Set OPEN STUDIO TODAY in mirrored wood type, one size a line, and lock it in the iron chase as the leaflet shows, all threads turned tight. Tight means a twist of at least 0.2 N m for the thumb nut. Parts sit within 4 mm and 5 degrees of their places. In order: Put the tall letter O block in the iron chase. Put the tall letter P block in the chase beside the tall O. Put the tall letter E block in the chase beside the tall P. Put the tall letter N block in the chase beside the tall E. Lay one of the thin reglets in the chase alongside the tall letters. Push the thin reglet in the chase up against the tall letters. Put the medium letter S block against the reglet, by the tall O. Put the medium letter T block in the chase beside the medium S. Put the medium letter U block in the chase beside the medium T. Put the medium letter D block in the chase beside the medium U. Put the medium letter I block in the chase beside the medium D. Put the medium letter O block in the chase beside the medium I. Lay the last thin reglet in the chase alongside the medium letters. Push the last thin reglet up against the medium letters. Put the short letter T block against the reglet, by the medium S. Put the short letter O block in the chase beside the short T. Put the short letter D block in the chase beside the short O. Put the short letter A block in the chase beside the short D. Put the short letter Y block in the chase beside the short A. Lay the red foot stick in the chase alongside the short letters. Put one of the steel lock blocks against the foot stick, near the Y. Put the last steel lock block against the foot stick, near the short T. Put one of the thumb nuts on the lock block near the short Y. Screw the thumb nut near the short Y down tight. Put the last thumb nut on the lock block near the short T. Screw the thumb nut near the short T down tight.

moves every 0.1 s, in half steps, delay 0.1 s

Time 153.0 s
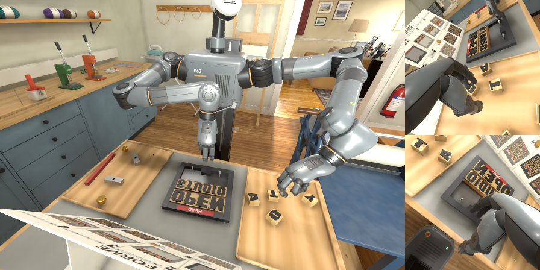C533 R510608395510589545481546413072t517505624i528593625m506593625r487540567e424568427 L569613348499600501599501515040t517481624i526425625m506425625r487460567e630533423

R422496498489500502500t500512500i499491500m500488500e438484547 L474538533500530500500
R402498495485500504500t500510500i499491500m500488500e424486566 L485534521500518500500
R390498494482500504500t500508499i499490499m500487499 L493522510500508500500
R386498493482500504500t500509499i499488499m500487499e428498591
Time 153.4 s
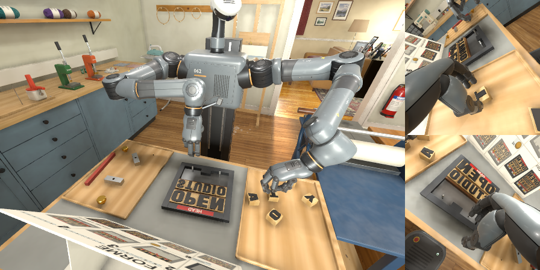C533 R494606394509593536480537409044t517519624i527581625m506578625r487540567e411562436 L563621355499600500600501491040t517482624i526425625m506425625r487460567e628536419

R386500493482500504500t500508500i499487500m500495500
R388500494481500506500t500502500i500495500m500496500
R388500494481500506500t500502500i500495500m500497500
R388500494484500505500t500500499m500499500
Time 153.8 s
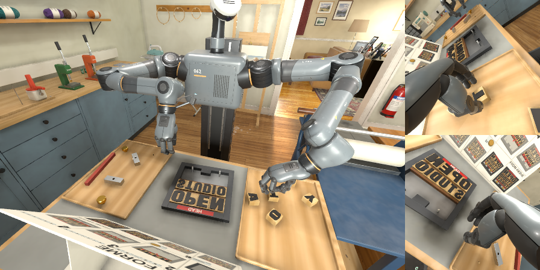C533 R470606391506597522479523405023t517528624i525567625m506567625r487540567e396560457 L563622356499600501599501490040t517482624i526425625m506425625r487460567e628536418

R386498493482500504500t500499500i500499500
R389498493482502504500t500499500i500499500m500499500
R398500494484500505500t500506499i500496499m500496499r500500499
R412500495485500504500t500502500i500499500m500499500r500501500
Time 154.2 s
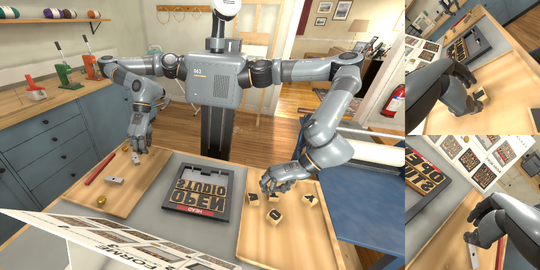C533 R445606389503600509478510403022t517527623i525565625m506566624r487540567e390553479 L563622356499600501600501490040t517482624i526425625m506425625r487460567e628536418

R432500495488500503500t500503500i500498500m500499500r500500499
R452502497492500501500t500497501i500501501m500501501r500500501
R474502498t500499500i500501500
R490502500499502502500
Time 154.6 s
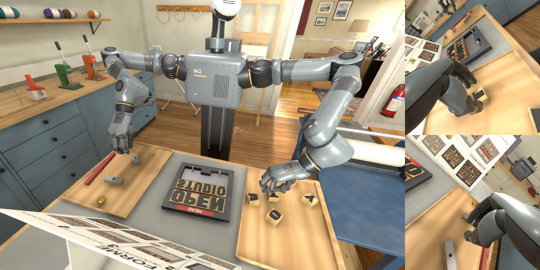C533 R430606388501600500479500402017t517530623i525563625m506564624r487540566e390546491 L563622356499600501600501490040t517482624i526425625m506425625r487460567e628536418

Rt500501500
R502500501500500500500
hold
hold
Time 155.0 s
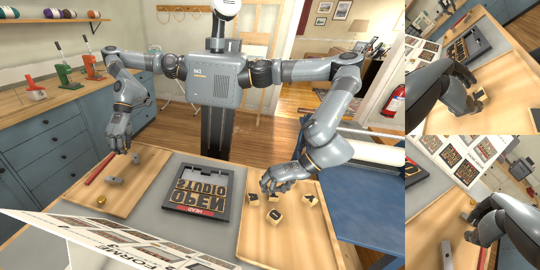C533 R429606387501600499478500402018t517530623i525564625m506564625r487540567e390546492 L563622355499600501600501490040t517482624i526425625m506425625r487460567e628536418

L500506500
L500516500
L500522500
L500522500
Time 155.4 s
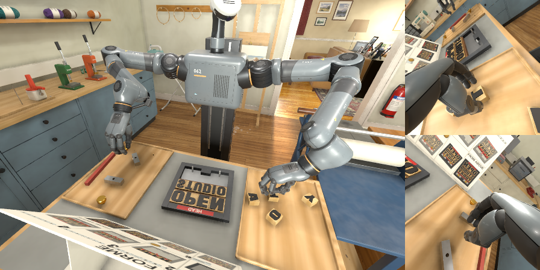C533 R429606388501600499478500402018t517530623i525564625m506564625r487540567e390545492 L563624356499600501600501490040t517482624i526425625m506425625r487460567e628537418

L500514500
hold
hold
Lt500499500i500502500m500501500
Lt500495500i499506500m500505500
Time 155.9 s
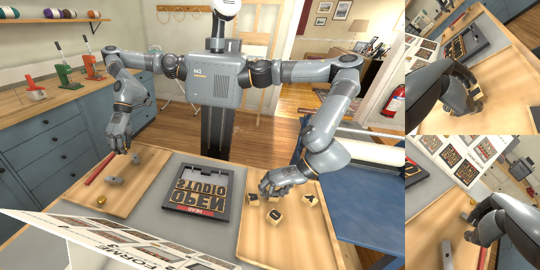C533 R429606388501600499478500402018t517530623i525564625m506564625r487540567e390545492 L563627356499600501600501490040t517482624i526425625m506425625r487460567e627538417

hold
Lt500496500i499506500m500505500
Lt500496500i499506500m500505500
Lt500501500i500501500m500505500
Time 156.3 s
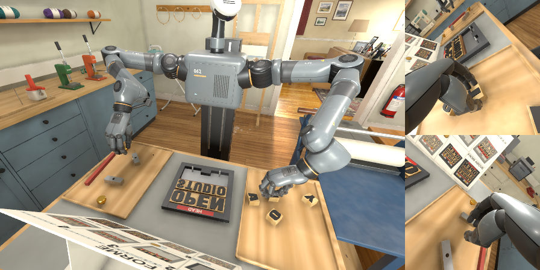C533 R429606388501600499478500402018t517530623i525564625m506564625r487540567e390545492 L563627355499600501600501490031t517478624i526431625m506430625r487460567e627538417

Lt500497499i500502499m500501499
Lt501491498i500504498m500502498r500500498
Lt501485497i499506498m500503498r500500497
L500488500m500505498r500500497
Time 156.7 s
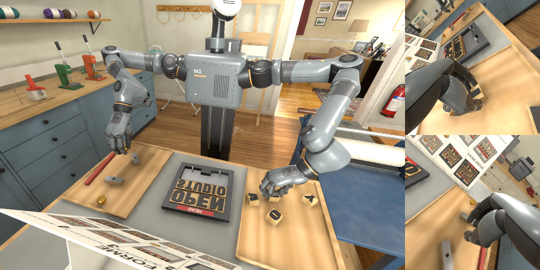C533 R429606388501600499478500402018t517530623i525564625m506564625r487540567e390545492 L563627355499600501600501490029t517478623i525432624m506431624r487460566e627538417

L499470502i499507499m500505499r500500497
L494450501r500500497
L489438502r500500497
L471450509500502500500r500500497
